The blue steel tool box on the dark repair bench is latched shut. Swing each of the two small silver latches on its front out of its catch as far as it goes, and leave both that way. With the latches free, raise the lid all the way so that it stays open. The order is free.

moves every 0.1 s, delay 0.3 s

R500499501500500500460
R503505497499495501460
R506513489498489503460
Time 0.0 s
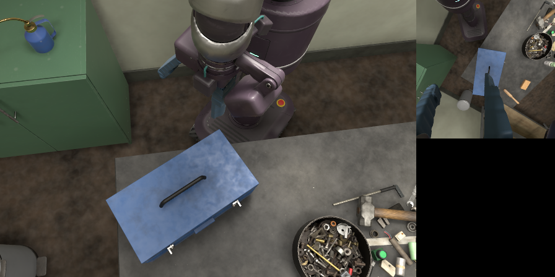C571 R503655317500600501580500440116e521551368

R509522481498480506460
R511530475497470508460
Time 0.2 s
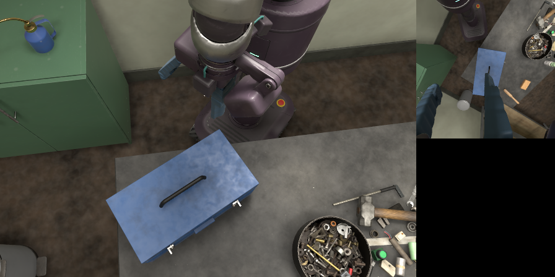C571 R503656317500600500580500440107e521551368

R512533473497465510460
R510531476498463512460
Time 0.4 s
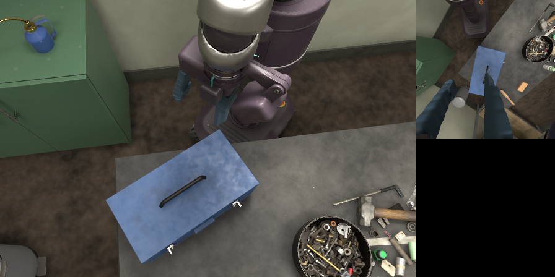C571 R505660314497600499586502450069e522553366

R509530479499462513474
R509529480499461514500
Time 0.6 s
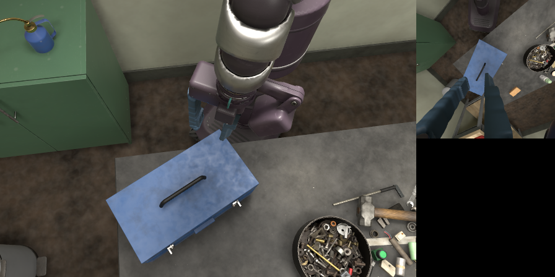C571 R508668308492600497596507473036e525556361

R508527480501461514500
R507526482503461515500
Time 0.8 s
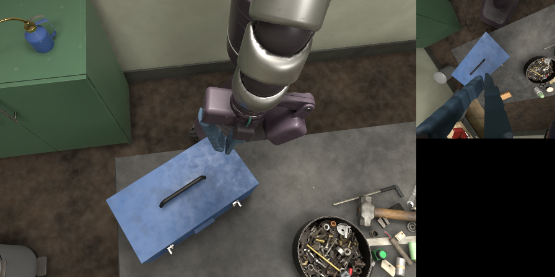C571 R510675302484598493599516501000e530560356

R507526482504462516500
R507526483506463517500
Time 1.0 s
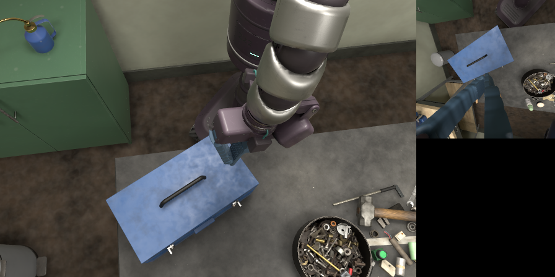C571 R512682298476597489592526530000e536564352

R507526484508463518500
R506525485509463518500
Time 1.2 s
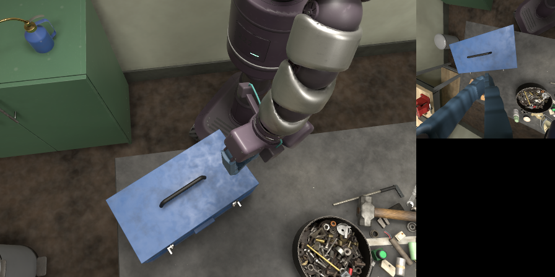C571 R513688293469594484576534556000e542569348

R506525484510464518500
R505526485512465519500
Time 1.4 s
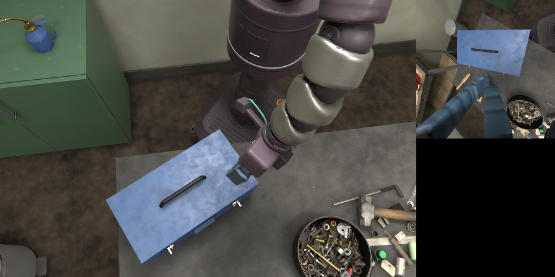C571 R515695289462590480552539577000e550575344

R506526484513466520500
R506527485515467520500
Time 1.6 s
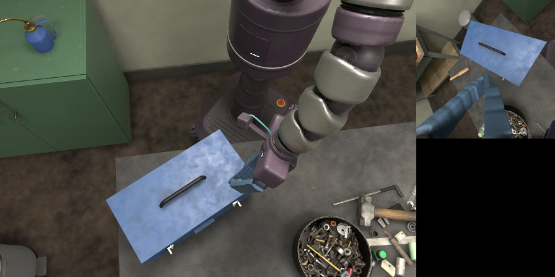C571 R516701286456586476523537590000e557582341

R506528485516468521500
R505530486517468521500
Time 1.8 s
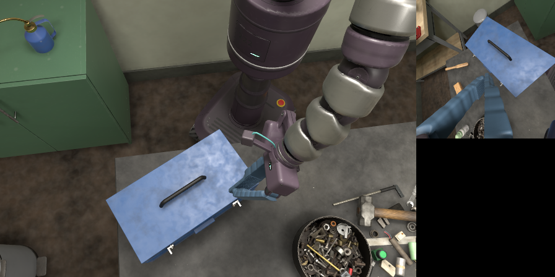C571 R517707282450582472493528596000e565590337

R506532486518469521500
R506534486519470521500
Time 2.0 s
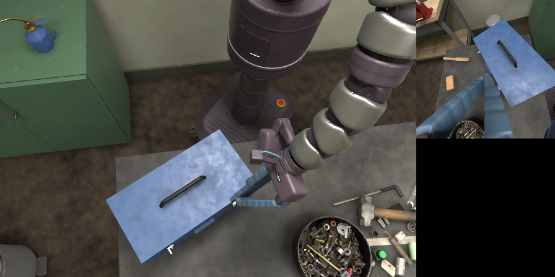C571 R519713279445578470467513593000e571599334

R506536487520472519500
R506541489521472517500
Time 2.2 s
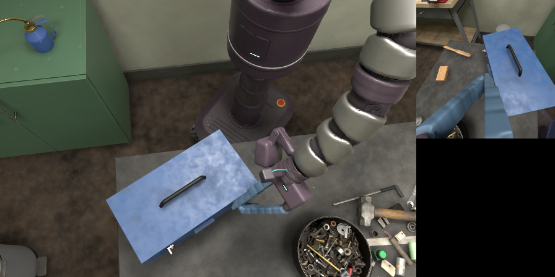C571 R520721276441573467445493583000e576609332

R504538492518476514500
R501533497514481510500
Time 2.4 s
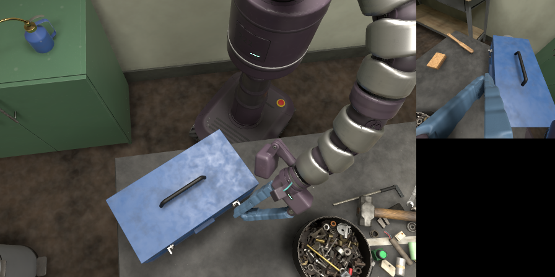C571 R521729273437569465432472567000e579619329

R499524501510487506500
R499514502505492503500
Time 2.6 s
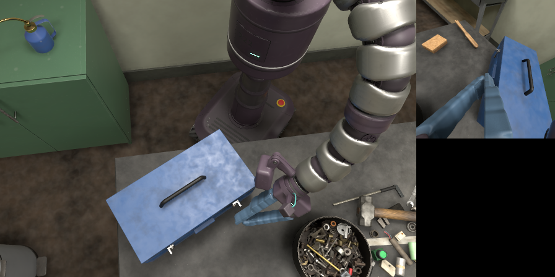C571 R522739270435567464425453547000e579629325

R499508503502495501500
R498502502501498500500
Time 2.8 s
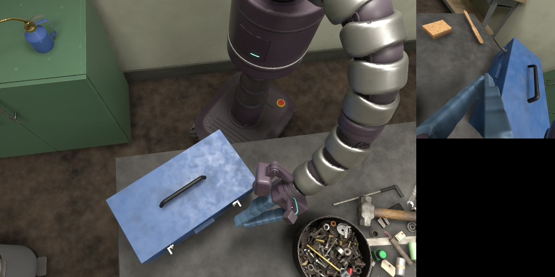C571 R522746270435567463424444533000e578637323

R498499501
hold
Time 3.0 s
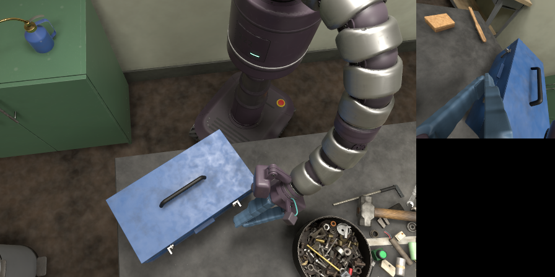C571 R522749270435567462424441527000e577640323

hold
hold
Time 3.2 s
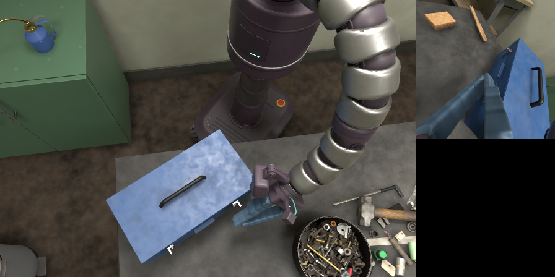C571 R521749271436567462424441526000e577641323

hold
R500498502
R500497503
R500496502
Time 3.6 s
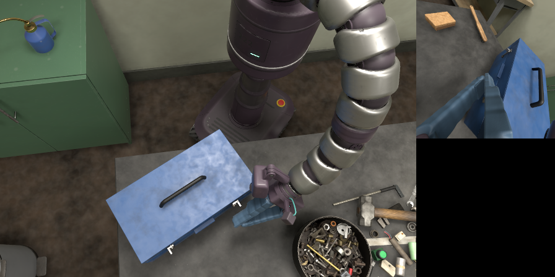C571 R521749271436567462423441526000e576641323

hold
hold
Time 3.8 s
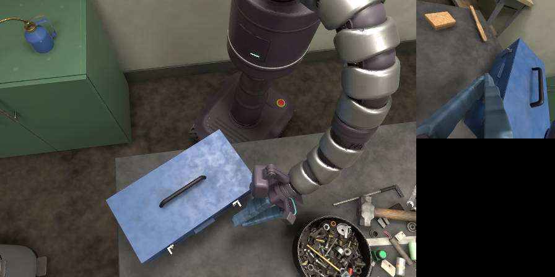C571 R521749271436567462423441526000e577641323

hold
R496506508
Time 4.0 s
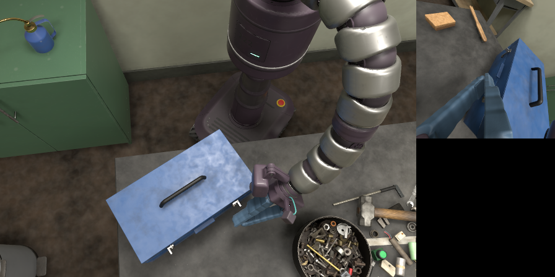C571 R521749271436567462423441526000e577641324

R493513513500499500500
R497509514
R505500513
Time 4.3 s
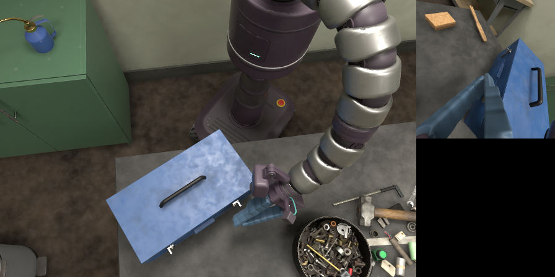C571 R521749271436567462423441526000e577641323

R512498512
R515502513
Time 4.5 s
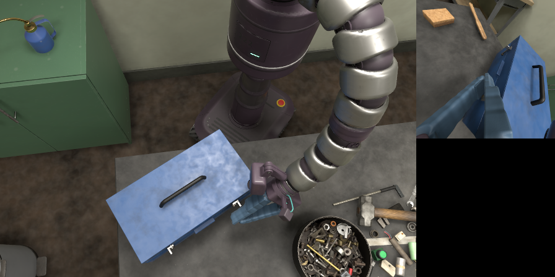C571 R520752274436567462423441525000e576643324

R516506513
R514509512
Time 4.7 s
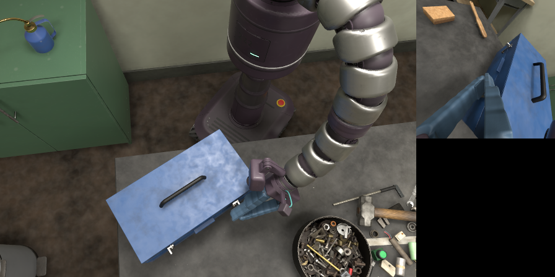C571 R521753276437567461423441525000e578644327

R510511509
R507512506
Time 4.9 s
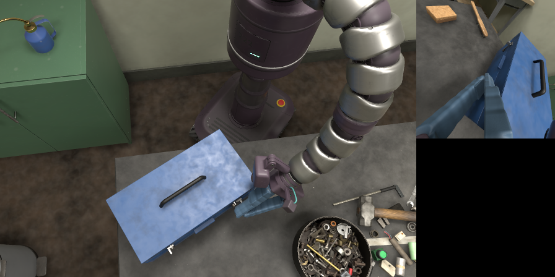C571 R524753279436567461423441525000e581644328

R504511504
R502510503500500500500
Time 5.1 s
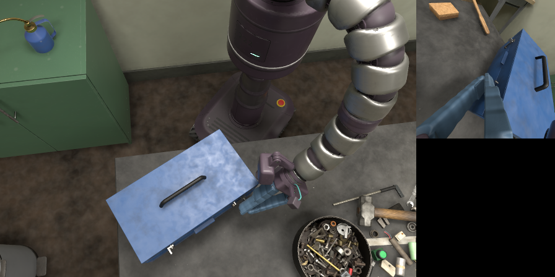C571 R528756281436567462423441525000e584646329

R501508502
R502505501
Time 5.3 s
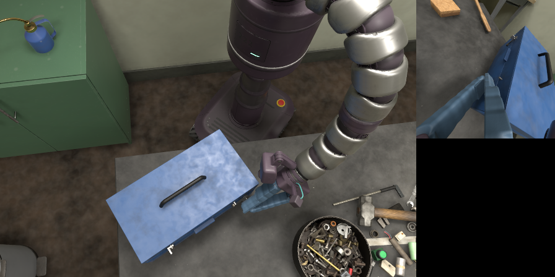C571 R529758282436567462423441525000e585649330

hold
hold
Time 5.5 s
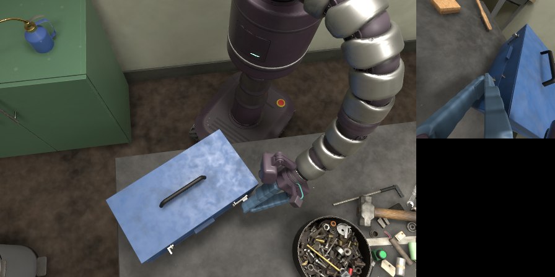C571 R530761283436566462424441526000e585651329

R500492493
R497483484501499499500
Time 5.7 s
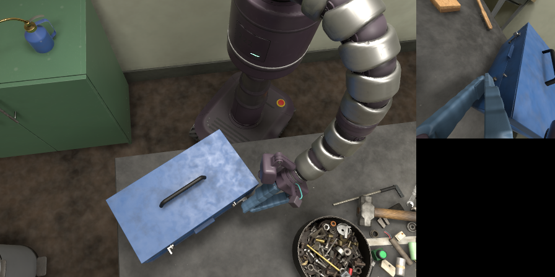C571 R530762283436566462424441526000e584652329

R485477476502499499500
R472478472503498499500
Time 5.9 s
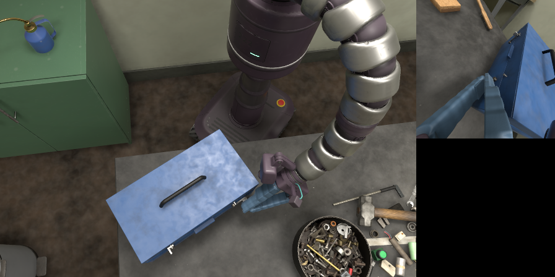C571 R530762283436566462424440525000e584652329

R463482471503498498500
R460485472503497498500
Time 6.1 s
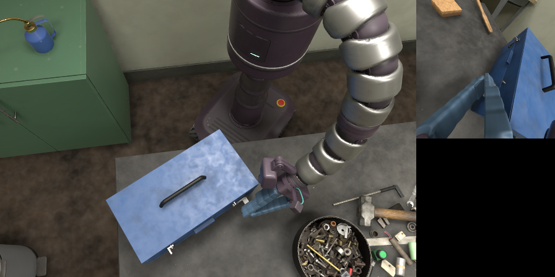C571 R528758278436567462423440524000e583649327

R459487474504497499500
R457489475504497499500
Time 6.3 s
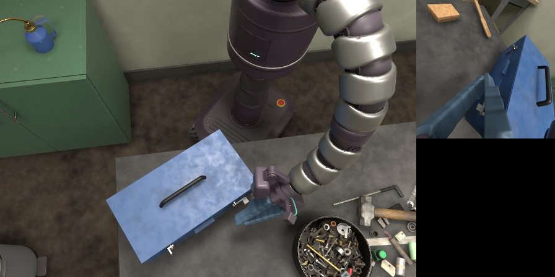C571 R521754270437569464422441521000e577645323

R458491475502496499500
R458493478502496499500
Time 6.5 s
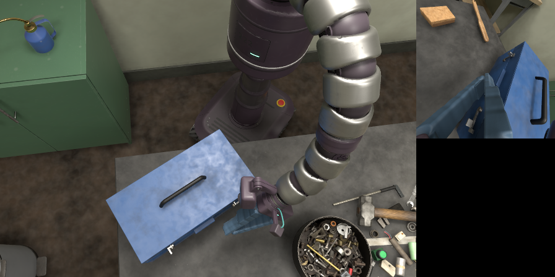C571 R512751264439571465421441518000e567642318

R463494482501497499500
R470495486500498500500
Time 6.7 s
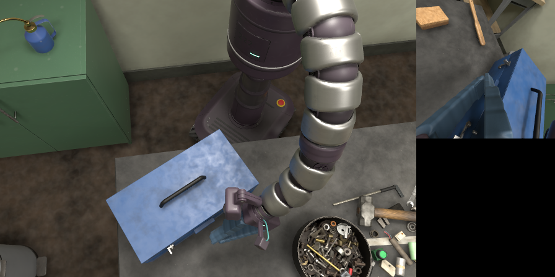C571 R503749258440573467421441515000e557640314

R479497492
R488497495499498500500
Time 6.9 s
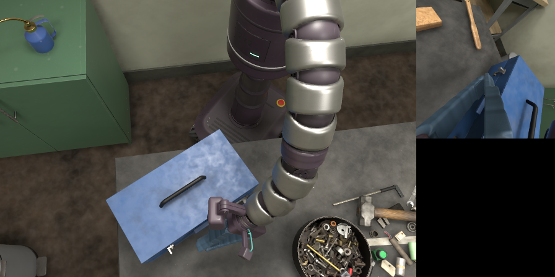C571 R493749253441574468420441512000e548640312

R494497498
hold
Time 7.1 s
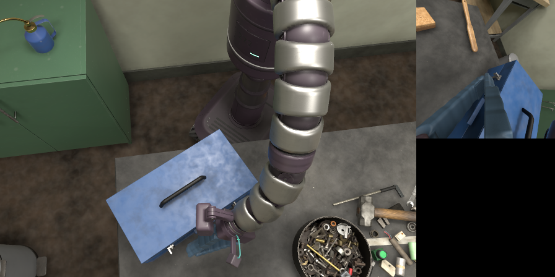C571 R487748250441574468420441510000e542640310

hold
R500498500
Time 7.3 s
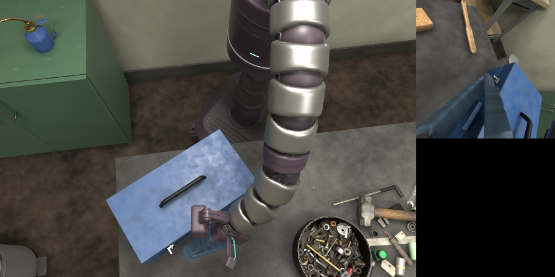C571 R485748249442574467419441510000e539641310

hold
hold
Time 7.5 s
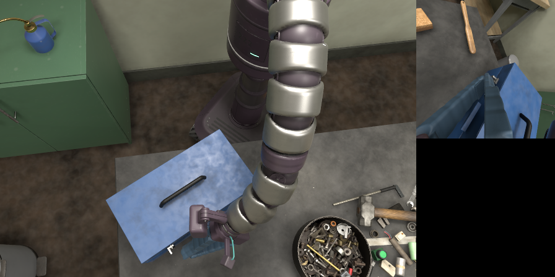C571 R485748249442574467419441510000e539641310

R492507500
R485516498
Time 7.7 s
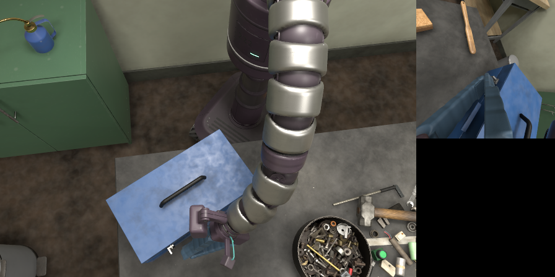C571 R485748249442574466420441510000e539641310

R485513498
R488505499
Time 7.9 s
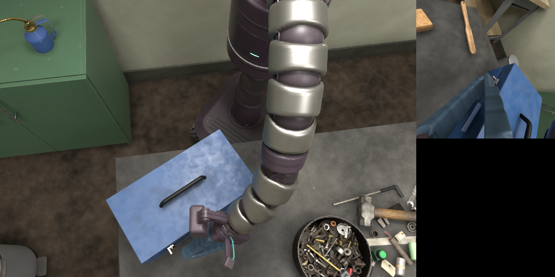C571 R485748249442574466420441510000e539641310

R488501497
R487502494
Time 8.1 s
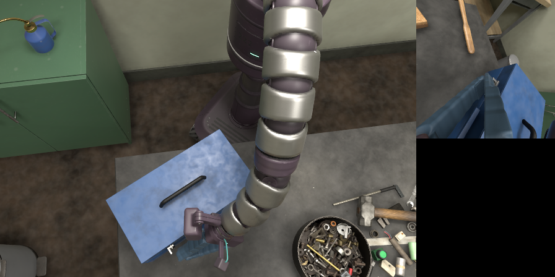C571 R481753248442575467419442510000e536645310

R487505493
R487508493
